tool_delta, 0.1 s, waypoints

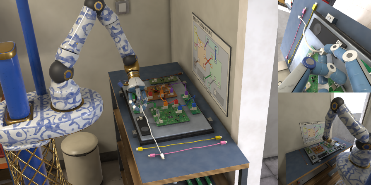R -57 962 1575, 15 68 -72, -13 74 66, 18, tips 0 28 102, 11 1 148, -12 2 149. Base. Camera 1053, -3 49 87, 100 6 0

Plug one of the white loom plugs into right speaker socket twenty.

R507505506501501500485t500500501i487498494m513497494 B500500500
